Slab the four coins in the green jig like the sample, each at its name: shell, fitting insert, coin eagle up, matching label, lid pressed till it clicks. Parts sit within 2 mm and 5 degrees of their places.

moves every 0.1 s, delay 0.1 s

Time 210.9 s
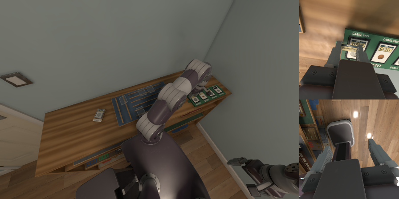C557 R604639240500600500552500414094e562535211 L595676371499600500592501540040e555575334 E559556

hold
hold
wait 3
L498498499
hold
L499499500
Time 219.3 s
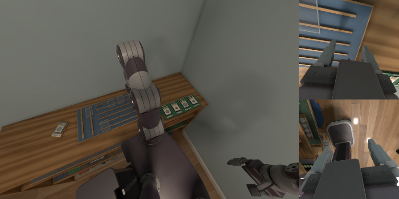C557 R604639240500600500552500414094e563535212 L468668368501600500592499540067e483555332 E559556

L447508499
L454510499
L464511499
L478510499
L489507499
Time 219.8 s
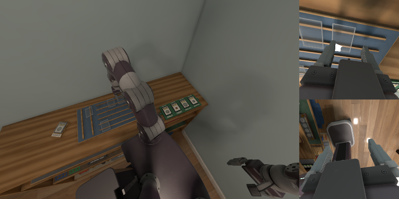C557 R604639240500600500552500414094e563534211 L445673368501600499591499540067e470562333 E559556

L497503499
hold
hold
hold
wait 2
L502500500
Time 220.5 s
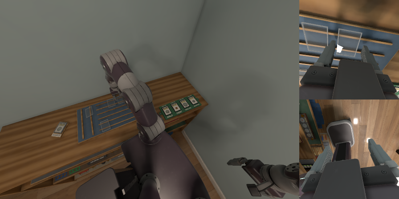C557 R604639240500600500552500414094e563535211 L443675368500600500592500540067e470563333 E559556

hold
hold
hold
L499502498
L497506497501500501500
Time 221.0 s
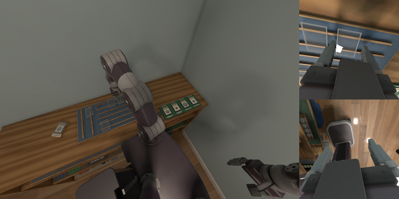C557 R604639240500600500552500414094e563535211 L443675368500600500592500540067e469563334 E559556

L497508497
L499506498
L500503499
L501501500
hold
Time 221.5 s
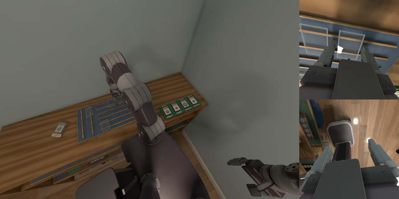C557 R604639240500600500552500414094e563535211 L443678367500600500592500540067e468565334 E559556

hold
hold
L500499499500500500483
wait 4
L501499499500500500490
hold
hold
L502495500
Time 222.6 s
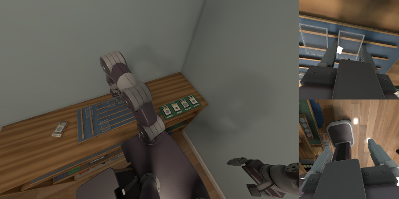C557 R604639240500600500552500414094e563535211 L443678367500600500592500540057e468565334 E559556

L505492500
L516489499
L528489499
L541493499
L551497499
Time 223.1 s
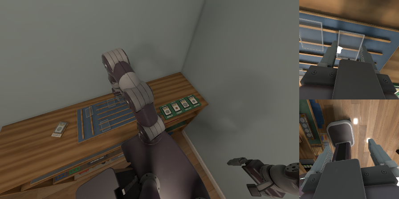C557 R604639240500600500552500414094e563535212 L453674367499600500591501540057e475560333 E559556

L556499499
L557499499
L557499499
L557499498
L557499498
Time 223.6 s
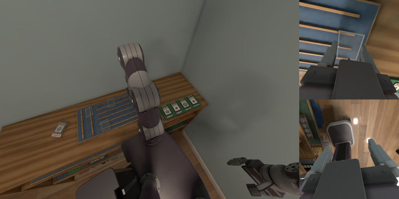C557 R604639240500600500552500414094e563535211 L482674367499600500592501540057e492556335 E559556

L557500499
L557500499
L556499499
L556499499
L556499499
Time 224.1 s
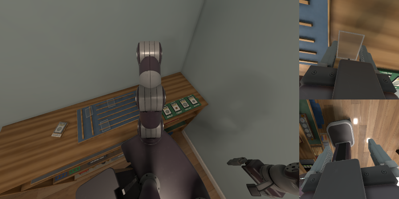C557 R604639240500600500552500414094e563535211 L508674367498600500591501540057e509555335 E559556

L557499499
L556499499
L556500499
L556500499
L557499499
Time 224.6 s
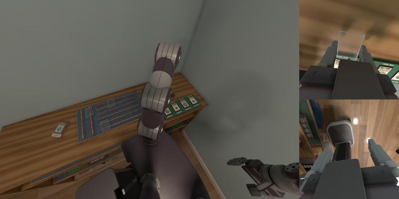C557 R604639240500600500552500414094e562535211 L537674367498600500591501540057e526557334 E559556

L557499499
L556499498
L556499499
L556499499500501499500
L556499499
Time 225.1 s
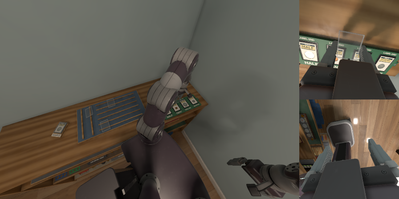C557 R604639240500600500552500414094e562535211 L566674366498600500592501540057e542563332 E559556

L556500498
L555500499
L547501499
L537503499
L522505499
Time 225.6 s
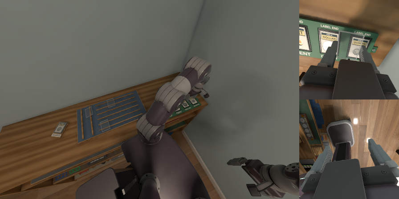C557 R604639240500600500552500414094e562535211 L592675366498600500592501540057e555572331 E559556

L510506500
hold
hold
hold
hold
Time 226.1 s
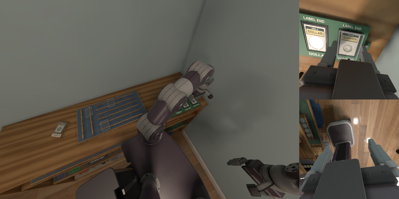C557 R604639240500600500552500414094e562535211 L597677366499600501592501540057e557575331 E559556

hold
L499499499
L498499499
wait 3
L499502499
L499505499
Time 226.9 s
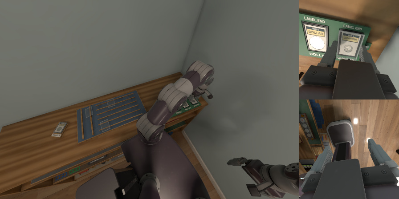C557 R604639240500600500552500414094e562535211 L596677366499600501592501540057e557575331 E559556

L499506499
L500504499
L500502500
L499501500
L499501499
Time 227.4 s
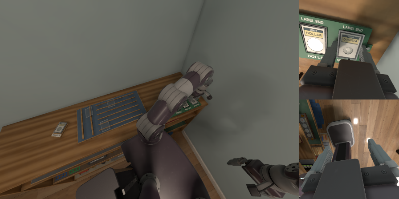C557 R604639240500600500552500414094e562535211 L596680366499600501592501540057e557576332 E559556

hold
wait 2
L499501499
L499504500
L499507500
L499509500499500500500
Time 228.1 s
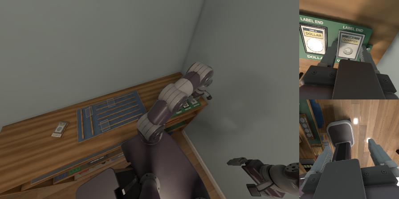C557 R604639240500600500552500414094e563535212 L597680367499600501592500540057e558577333 E559556

L499510499
L499510499
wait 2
L500503500
L499504499
hold
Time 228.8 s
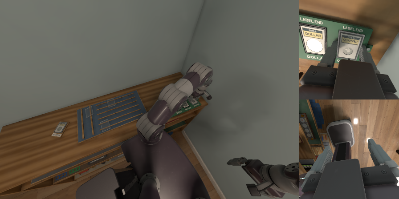C557 R604639240500600500552500414094e563535212 L597680367499600500592501540057e558577333 E559556

L499504499500500500510
hold
hold
hold
hold
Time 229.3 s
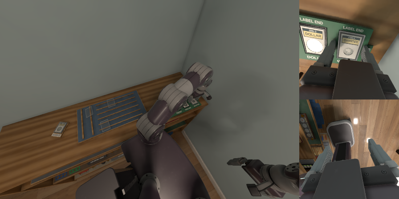C557 R604639240500600500552500414094e563535212 L597681366500600500592500540067e558577332 E559556

hold
L499498500
L496494499
L486487499
L473482498
L458481498
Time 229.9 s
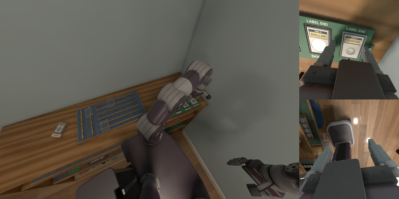C557 R604639240499600500552500414094e562535211 L590676366499600500592500540067e553571331 E559556

L448483497
L443487497
L442489497
L441491497
L440492497
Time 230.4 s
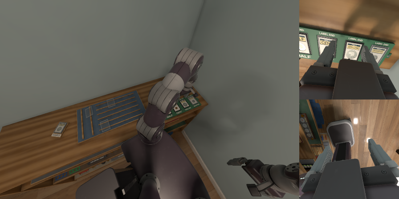C557 R604639240499600500552500414094e562535212 L563670365500600500592500539067e537558330 E559556

L440494497
L440495497
L440495497
L440496496
L440496496
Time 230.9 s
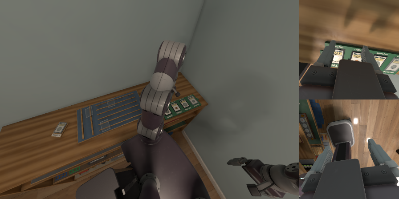C557 R604639240499600500552500414094e563535212 L532668363500600500592500539067e520551329 E559556

L440497497500499501500
L440498497
L440498497
L440498497
L440499496
